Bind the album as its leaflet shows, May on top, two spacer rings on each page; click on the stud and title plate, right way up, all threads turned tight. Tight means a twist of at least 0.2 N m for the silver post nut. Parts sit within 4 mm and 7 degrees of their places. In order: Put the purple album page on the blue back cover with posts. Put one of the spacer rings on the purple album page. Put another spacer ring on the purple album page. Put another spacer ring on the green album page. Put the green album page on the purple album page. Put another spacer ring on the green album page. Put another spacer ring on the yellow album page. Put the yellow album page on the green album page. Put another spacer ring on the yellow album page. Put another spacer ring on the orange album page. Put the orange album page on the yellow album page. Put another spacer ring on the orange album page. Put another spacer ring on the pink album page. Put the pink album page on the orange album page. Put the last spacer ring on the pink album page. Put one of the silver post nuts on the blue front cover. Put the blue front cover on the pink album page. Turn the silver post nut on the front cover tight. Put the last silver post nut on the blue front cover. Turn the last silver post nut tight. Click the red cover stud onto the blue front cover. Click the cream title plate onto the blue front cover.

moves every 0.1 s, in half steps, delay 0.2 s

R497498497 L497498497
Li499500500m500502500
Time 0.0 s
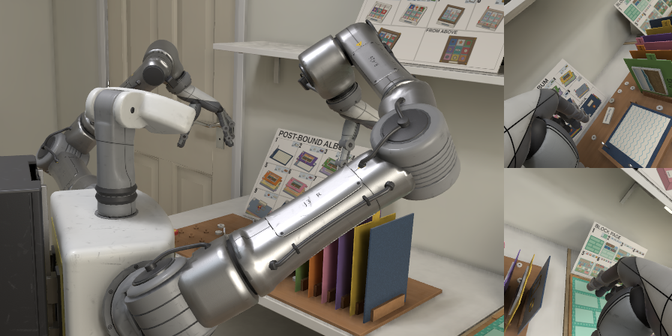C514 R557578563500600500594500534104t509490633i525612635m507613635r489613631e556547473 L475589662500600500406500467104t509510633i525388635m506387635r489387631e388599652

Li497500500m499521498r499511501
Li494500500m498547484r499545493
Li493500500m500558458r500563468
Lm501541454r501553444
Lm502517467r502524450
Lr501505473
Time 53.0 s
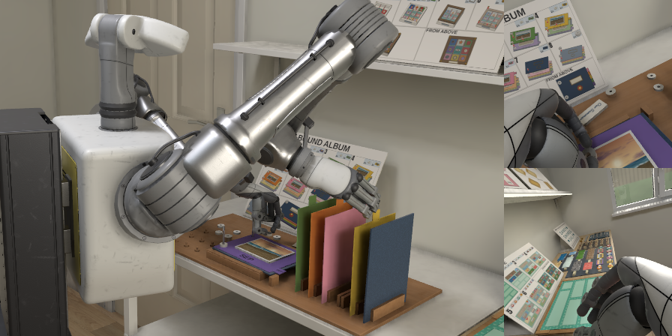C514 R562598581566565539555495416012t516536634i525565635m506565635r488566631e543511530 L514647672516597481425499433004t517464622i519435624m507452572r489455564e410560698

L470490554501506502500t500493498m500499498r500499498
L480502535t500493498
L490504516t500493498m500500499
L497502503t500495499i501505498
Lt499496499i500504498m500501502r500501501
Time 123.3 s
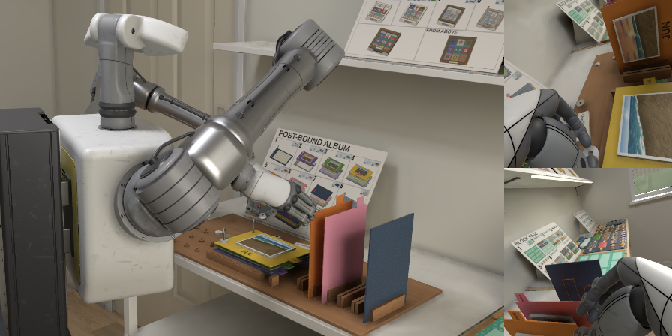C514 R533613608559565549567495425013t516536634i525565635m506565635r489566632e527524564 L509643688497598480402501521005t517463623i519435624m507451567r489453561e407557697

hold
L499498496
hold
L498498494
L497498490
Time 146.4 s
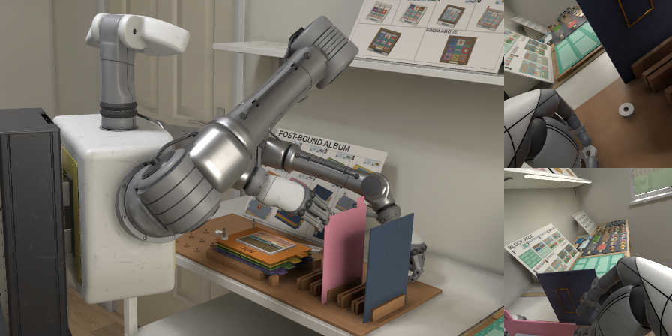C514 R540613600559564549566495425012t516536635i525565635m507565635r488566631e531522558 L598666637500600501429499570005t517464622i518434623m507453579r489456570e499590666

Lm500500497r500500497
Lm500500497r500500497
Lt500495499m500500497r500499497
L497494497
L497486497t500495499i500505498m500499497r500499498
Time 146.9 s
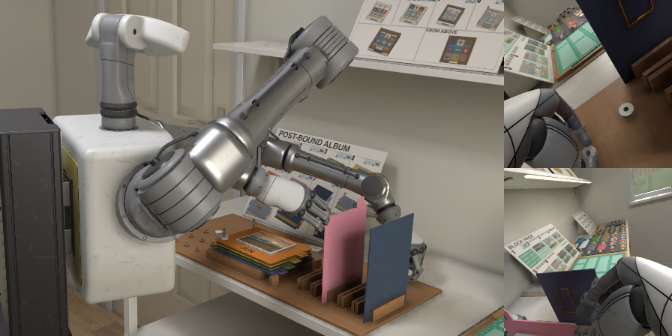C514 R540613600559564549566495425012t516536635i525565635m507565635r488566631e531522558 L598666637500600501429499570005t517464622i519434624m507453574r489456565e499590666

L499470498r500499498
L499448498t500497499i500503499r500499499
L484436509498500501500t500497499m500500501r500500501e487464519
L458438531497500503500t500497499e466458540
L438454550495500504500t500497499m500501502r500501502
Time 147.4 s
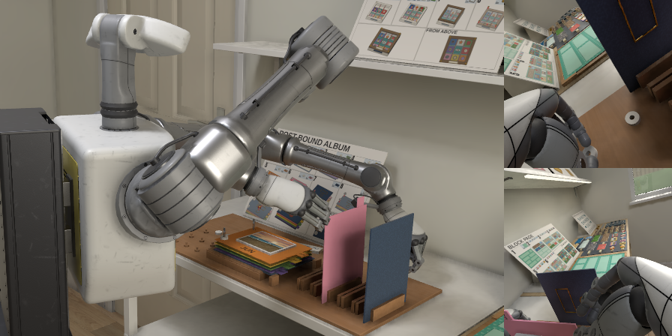C514 R540613600559564549567495425012t516536635i525565635m507565635r488566631e531522558 L597656638500600500429500570005t517464623i518434624m507452571r489455563e497584670

L424472562495500504500i501504498
L420486566494498505500t500496498
L418490567494498505500t500495498i501505498m500499499r500499499e429496550
L415492564495498507500t500494498m500499498r500499498e430488544
L413490561494498508500t500494498i501506497m500499497r500499497e429490540
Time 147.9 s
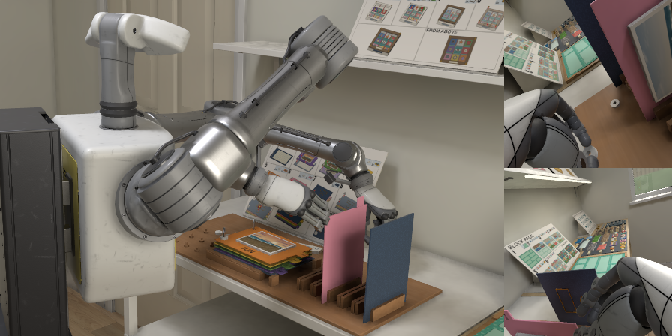C514 R540613600559564549567495425012t516536635i525565635m507565635r488566631e531522558 L578649655497600496428501569005t517464622i519434624m507453572r489455565e478578686

L412490557492500506500t500494498m500500497r500499497e426494537
L409490554494500505500t500494498m500499498e428494530
L405492552495498507500t500494498m500499498e425492530
L404492548495498507500e423490524
L402490542494500505500e422484519
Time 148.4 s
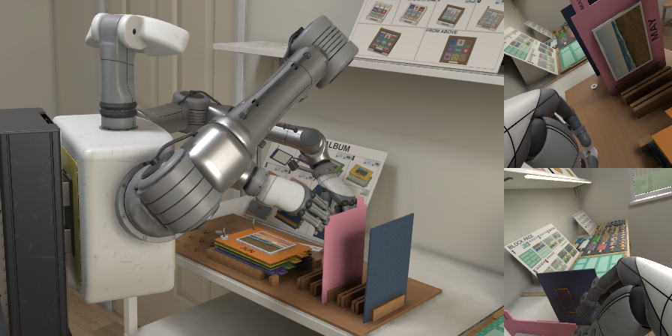C514 R540613600559564549567495425012t516536635i525565635m507565635r488566631e532522558 L554647671493599491427501568005t517464622i519434624m507451569r489454561e456574696

L399490536494500505500e422486517
L399490536495498507500e424488512
L398492534495498507500e424480507
L401492532495500507500
L408490531494500505500
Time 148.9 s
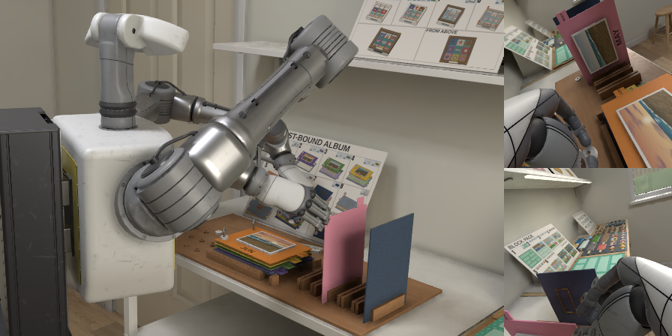C514 R540613600559564549567495425012t516536635i525565635m507565635r488566631e532522558 L527644682489599487426501567006t517464622i519434624m507451568r489454561e433569700

L423494527494500505500
L442496518t500494498i501506498r500500499
L464496510t500494498
L484498503500500503500t500495498i501505498
Lt499497499i500503499m500501502r500500501
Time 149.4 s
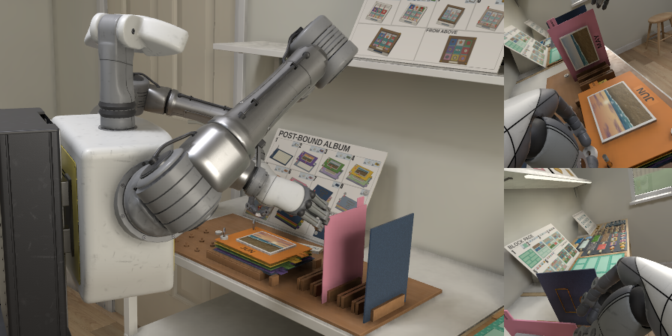C514 R540613600559564549567495425012t516536635i525565635m507565635r488566631e532522558 L508643688487598484426501567006t517464622i519434624m507451568r489454560e419565700

L500498497t499497499m500501503r500501503
Lt499497499m500501504r500501504
L498496494t500497499r500501503
L495496491
L492498488
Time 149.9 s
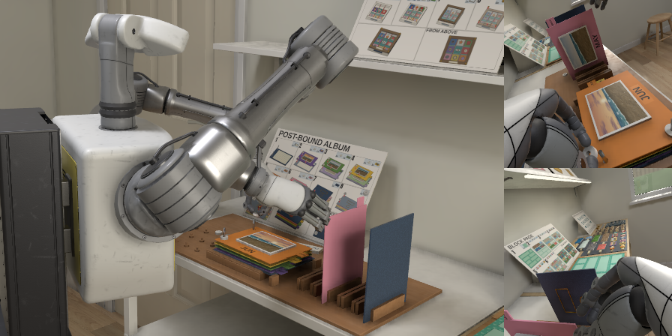C514 R540613600559564549566495425012t516536635i525565635m507565635r488566631e532522558 L508643688486598484426500567005t517464622i518434624m507452572r489455564e418564700

L492498488500498500500
L492498488t500497499m500500502r500500501
L494500492
L496502495t499497499
L499504496t499497499
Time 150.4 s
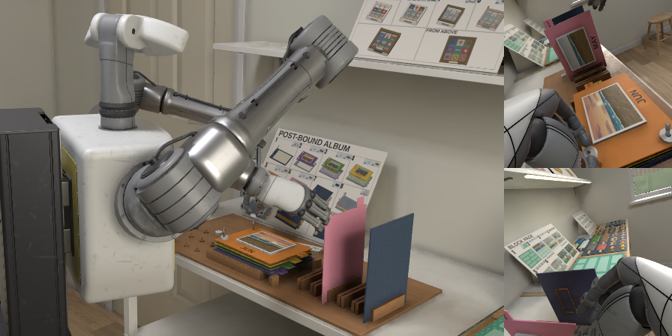C514 R540613600559564549566495425012t516536635i525565635m507565635r488566631e532522558 L506643686486598484425500566005t517464622i518434624m507452573r489455565e417564699

L500504497t499497499
L499504498t499497499
L499506498t499497499
L497506497t499497499
L499508496t499497499
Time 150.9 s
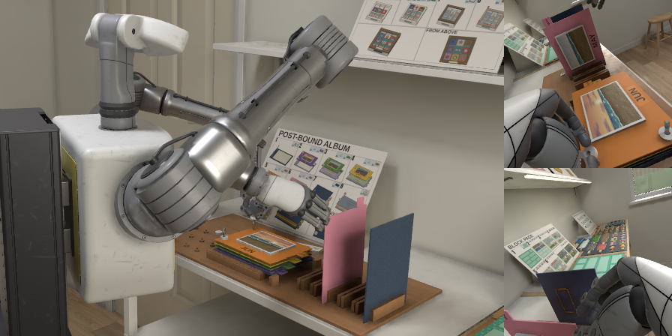C514 R540613600559564549566495425012t516536635i525565635m507565635r488566631e532522558 L506645686486598484425500566005t517464622i518434624m507452574r489455565e417564700

L500508497t499497499
L499508498t499497499i501504498
L499510498t499497499
L500510497t499497499
L500508497t499497499
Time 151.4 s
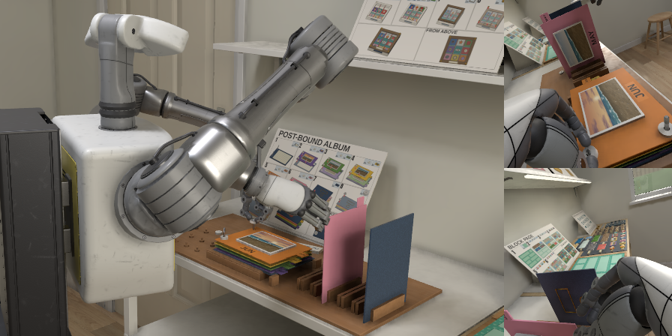C514 R540613600559564549566495425012t516536635i525565635m507565635r488566631e532522558 L506648686486598483425500566005t517464622i519434624m507452574r489455565e417566700

L497508497t499497499
L497508497t499497499
L499508498t499497499i500503499
L499508498t499497499
Lt499497499
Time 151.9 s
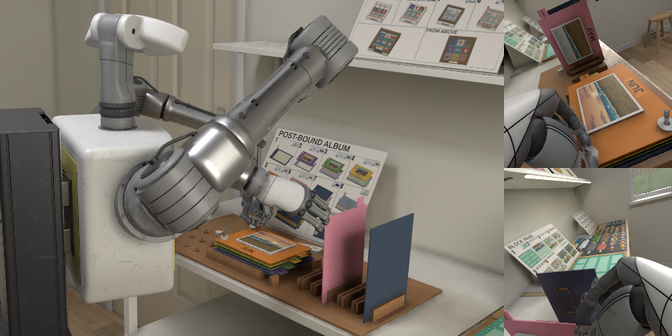C514 R540613600559564549566495425012t516536635i525565635m507565635r488566631e532522558 L506651686486598483425500566005t517464622i519434624m507452574r489455565e418567700

Lt499497499
Lt499497499
Lt499497499
L500494497t499498500i500502499
L500482497t500499500i500501500
L497466497t500501500i500499500
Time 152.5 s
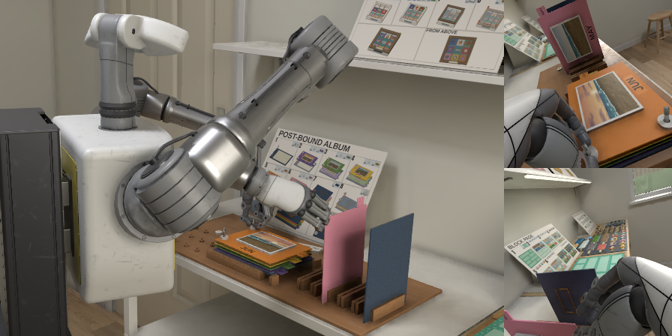C514 R540613600559564549566495425012t516536635i525565635m507565635r488566631e532522558 L506652686486598483425500566005t517464622i518434624m507452574r489455565e418567700

L493448501500494500500
L488446508503486500500t500502500i500498500
L480470514504476499500t499504500i499497500m500500502r500501503
L476498521507468499500r500501504
L473510523507466499500m500500502r500501505
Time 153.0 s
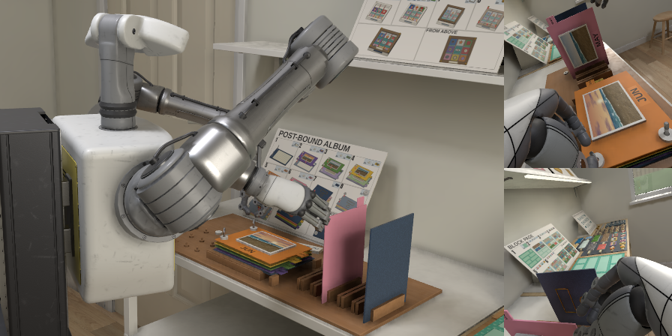C514 R540613600559564549566495425012t516536635i525565635m507565635r488566631e532522558 L505642688487598484420499560007t517465622i518432624m507452574r489455565e411561698

L473514523507466499500m500500502
L471514522507466499500m500500502
L471512522509466498500m500500502
L471514522509466498500m500500502r500500501
L474514522509464498500m500500502
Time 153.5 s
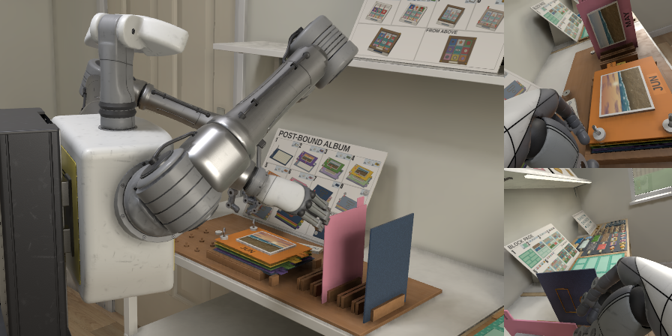C514 R540613600559564549566495425012t516536635i525565635m507565635r488566631e532522558 L498645695492599487405497531011t517468622i518430624m507453577r489456571e400556695

L473514523509464498500m500500502
L471514522509466498500
L471514522507466499500
L473512521507466499500
L473514521509466498500
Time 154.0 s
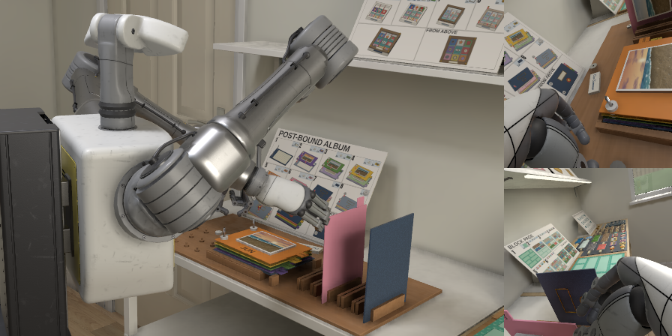C514 R540613600559564549567495425012t516536635i525565635m507565635r488566631e532522558 L490650702497600492400497498011t517468622i518430624m507453580r489456572e393552691

L474514519509466498500
L476514518507468499500
L477512517506472498500
L483508511506480498500
L490504506503486497500
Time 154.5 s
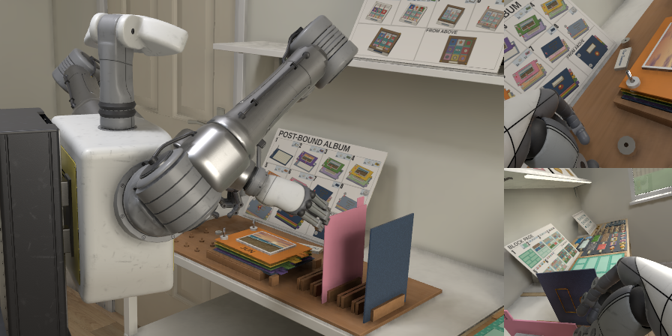C514 R540613600559564549567495425012t516536635i525565635m507565635r488566631e532522558 L484654708499600498406498467011t517468622i518430624m507453580r489456572e389552690

hold
hold
R508508503 L500512500
R516516510 L500526500501500502500
R520522514 L499536498
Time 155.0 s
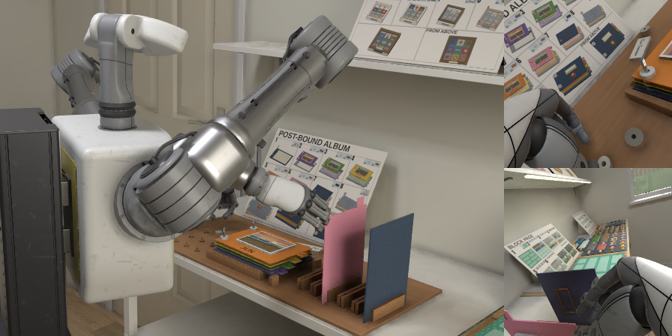C514 R540613600559564549567495425012t516536635i525565635m507565635r488566631e532523558 L482655710500600500409500459011t517468622i518430624m507453580r489456572e389552690

R520522514 L499538498
R518518511 L499532498
R515514508 L499522498
R508508503 L497510497
hold
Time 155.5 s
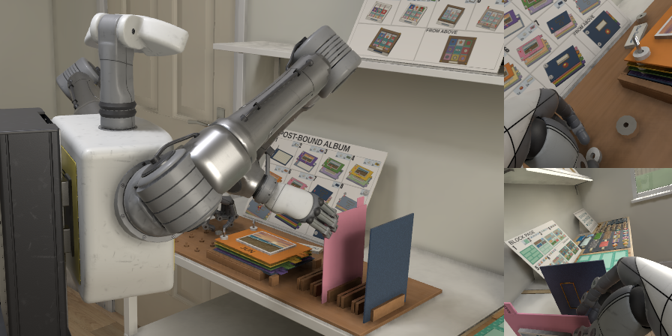C514 R546619605559564549566495425012t516536635i525565635m507565635r488566631e534527560 L482665711499600500409500459011t517468622i518430624m507453580r489456572e392559693

hold
hold
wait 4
Rt501505500i500497500m500497500r500497500 Lt501496500i501504500
Rt501506500i500496500m500496500r500496500 Lt501495500i501505500
Rt501506500i500495500m500496500r500496500 Lt501495500i501505500
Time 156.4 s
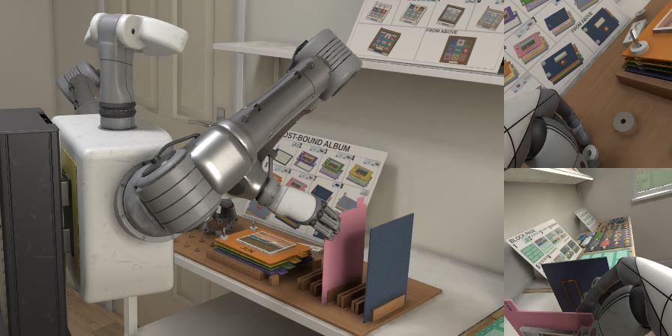C514 R546620605559564549566495425011t516537635i525564635m507564635r488566631e534528560 L482666711499600500409500459010t517468622i518430624m507453580r489456572e392559693

Rt501506500i500495500m500495500r500496500 Lt500499499i500501499
Rt501505500i500495500m500495500r500496500 L499498498t500496499i500504498m500500499r500500499
Rt500501500i499495500m500495500r500496500 Lt500495498i500505497m500500496r500500497
Rt501510496i498496498m500498499r500494500 Lt500495499
Rt503526488i497488494m499495496 Li501504499m500500497r500500497
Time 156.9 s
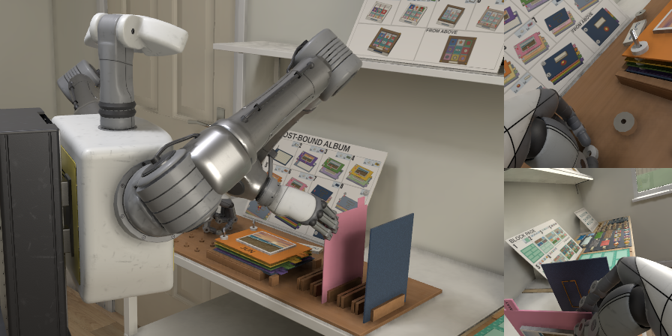C514 R546620605559564549566495425000t517542636i526558636m507558636r488559631e534528560 L482666711500600500409500459005t517464622i518434623m507453578r489456570e392559693

Rt505540478i496482490m499491494 Lt500494499i501505499m500500497r500500497
Rt505540477i496479489m499489494r501494497 Lt500495499m500500497r500500497
Rt505539478r501493497 Lt500494498m500500497r500500497
Rt505539478 Lt500494498m500500497r500499497
Rt505538478i494478489m499488494r500495498 Lt500494498m500500497r500499497
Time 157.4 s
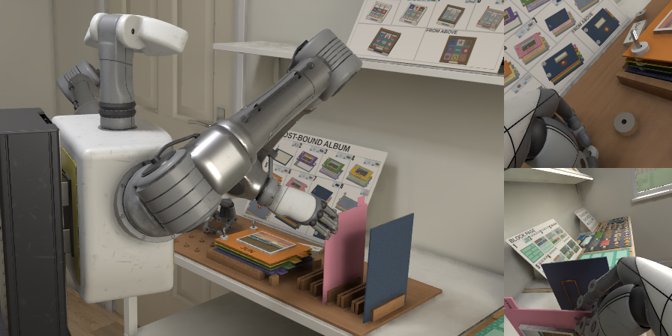C514 R546620605559564549566495425000t518546634i526558635m506558635r489555631e534528560 L482665711500600500409500459005t517464623i519434624m507453573r489456565e392559693

Rt505538478 Lt500494498m500500497r500499497
Rt505538478
R499486498499502498500t505538479 L499494498t500494498m500499498r500499498
R499464498497504497500t505538479 L499486498
R493444504500508497500t505538479 L499468496500502500500t500495498i500504498r500499499
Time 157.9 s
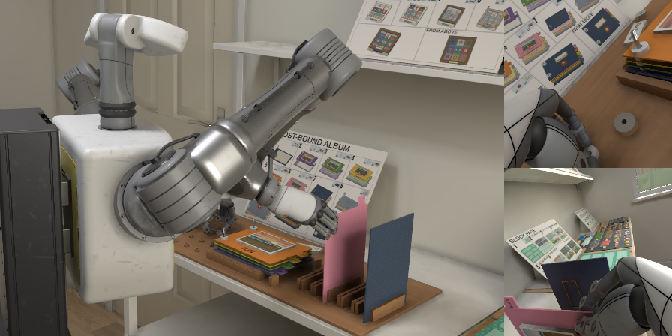C514 R547619605560564548566494425000t518546634i525558635m505558635r488555631e534527560 L482665711499600500409500459005t517464622i519434624m507452569r489455561e392559693

R479430513505510503500t505538478 L498448488500508500500t500497499i500503499m500500501r500500501
R471434522513508510500t504538478 L496436477502516499500t500498499i500502499m500501503r500501502
R467454529523502517500t504538478 L497434466502526499500t500498499m500501504r500501503
R462470532527498522500t504538478i495477488 L497438460500534500500t500498499r500501503
R462474532528496523500t504538478 L496440459498536501500e481464477
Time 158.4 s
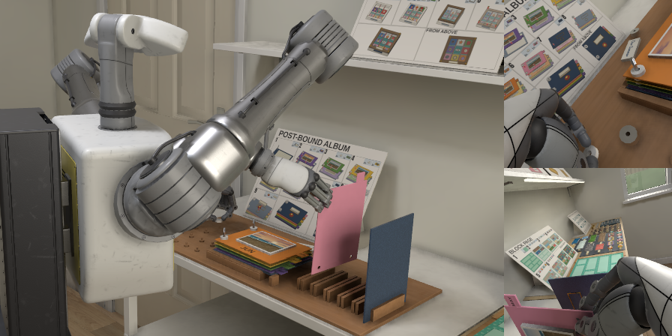C514 R541604610558564550561505421000t518546634i525558635m505558635r488554630e532519555 L482652707500600501405500470005t517464622i518434624m507453571r489455563e388549688

R460476534529496525500t504538479 L498442457500536500500t500497499i501504498e482470479
R460474534529496525500t504538479 L498446457500534500500t500496499m500500499r500499499
R460474534529494525500t504538479 L497454463498528501500t500495499i501505498m500499498r500499498
R460476534529494525500t504538479 L497466471498522501500t500495499m500499497
R460476534529496525500t504538479 L497478481501514502500t500495498r500499498
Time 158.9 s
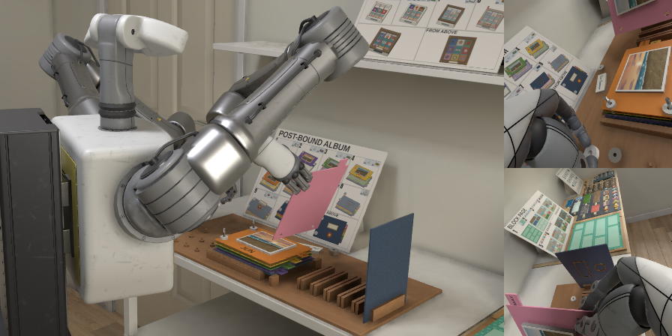C514 R530597621542560568559539429000t518546634i525558635m505558635r489553630e536518549 L481637697501600500400501501005t517464622i519434624m507452571r489455563e383540682

R460476534529496525500t503538479r500498499e512504490 Lt500494498i501506498m500500498r500499498
R463486531531496524500t503538479 Lt500495498i501505498
R468502527531494524500t503538479 L500498497498500501500t500497499i501504499m500500501r500501500
R476526518528494523500t503538479 Lt500497499i500503499m500500503r500501502
R485552510528496523500t503538479 Lt500497499m500501503r500501503
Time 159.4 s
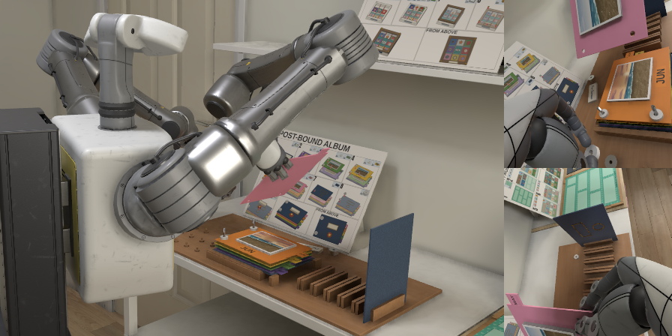C514 R519593632527547584548569446000t518546634i525558635m505558635r488553630e541520546 L481635695500600500400500508005t517464622i519434624m507452569r489454561e382539682

R493578504529496525500t503538479 Lt500497499m500501503
R496596498529494525500t503538479
R498602494529494525500t503538479
R498604494529496525500t503538479e549608487
R499604493526496525500t502537479 Lt500497499m500500501r500501501
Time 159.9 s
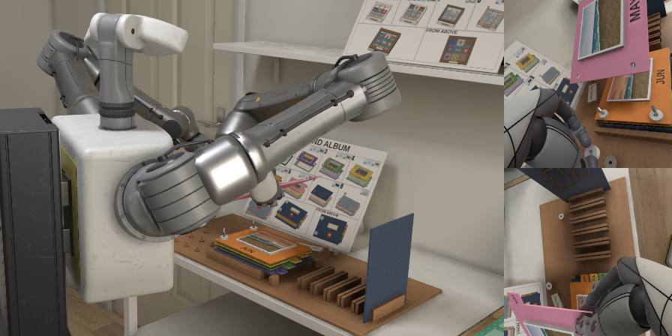C514 R517613634515527595531590469000t518546634i525558635m505558635r488553630e553541544 L481635695500600500400500508004t517464622i518434624m507453573r489455564e382539682

R498598494525496523500t502537479
R498582494521496519500t502537479e532612473
R498562494517498514500t502538479e519584479
R496538493511498509500t502538479r500499500e511554485
R496516495t502537479
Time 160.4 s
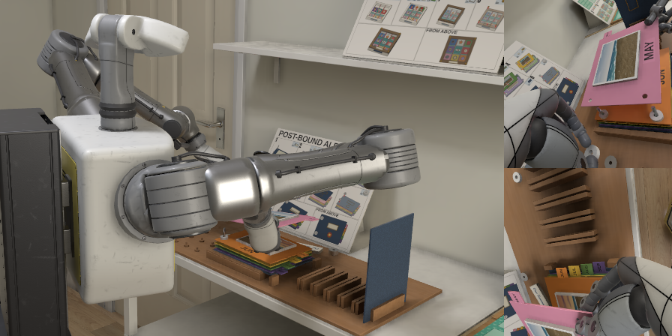C514 R517636635510509599514599490000t518546634i525558635m505557635r488553630e563570539 L481635695500600500400500508004t517464622i518434624m507453573r489456565e382539682

Rt502537479
Rt502537479m500489493r501498499
R499500496t501537479
R499506496503500497500t501537479
R499516496506498498500t501537479 Lt499497499
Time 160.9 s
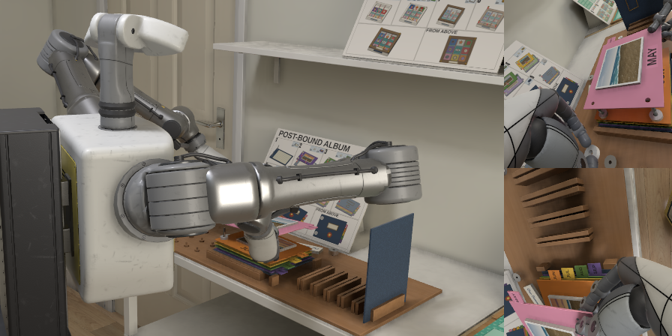C514 R516638634509507599512599492000t518546634i525558635m505557634r489553630e563572538 L481635695500600500400500508004t517464622i518434624m507453573r489456565e382539682

R497516497507498499500t501537479m501489494r500499500
Rt501537479 Lt499497499i501504498
R497502497502500499500t501537479 Lt499497499
Rt501537479m499490495 Lt499497499
Rt501537479r500498499 Lt499497499
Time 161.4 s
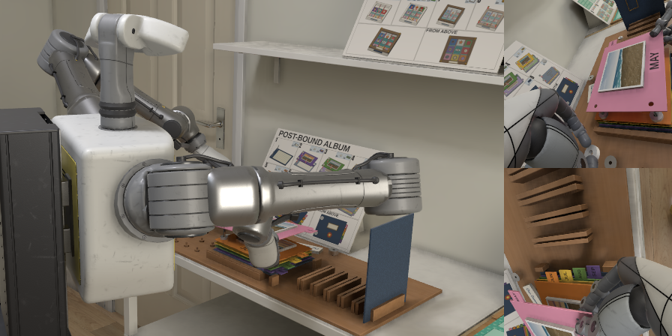C514 R516641634508504600514599495000t518546634i525558635m507557634r489554630e563577537 L481635695500600500400500508004t517464622i519434624m507453573r489456565e382539682

Rt501537479 Lt499497499
R500502497t501537479 Lt499497499i500503499
R499506498t501537479 Lt499497499
R500506500t501537479r500499500 Lt499497499
R500506497t500537479 Lt499497499
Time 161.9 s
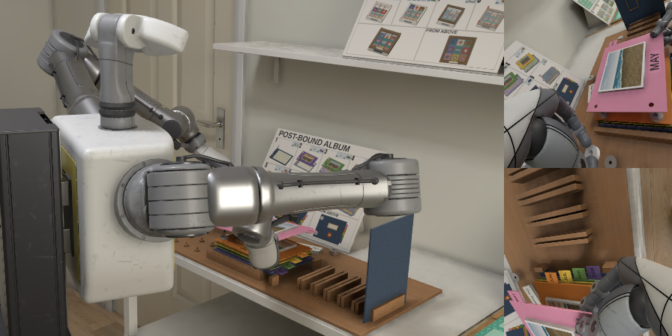C514 R516642634508504600514599495000t518546634i525558635m507558635r489554630e563578537 L481635695500600500400500508004t517464622i518435624m507453573r489456565e382539682

Rt500537479 Lt499497499
R495502494t500537479 Lt499497499
Rt500537479r500498499 Lt499497499
R496502495t500537479 Lt499497499
R499504498t500537479 Lt499497499
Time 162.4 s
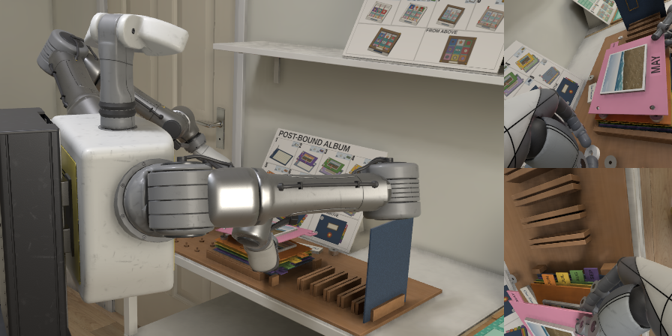C514 R516643634508504600514599495000t518546634i525558635m507558635r488554630e563580537 L481635695500600500400500508004t517464622i518435624m507453573r489456565e382539682

Rt500537479 Lt499497499
R499500498497500497500t500537479r500499500 Lt499497499
R497500500495500494500t500537479e491482521 Lt499497499
R497500500494500492500t500537479m498489494 Lt499497499
R500498500495500494500t500537479 Lt499497499
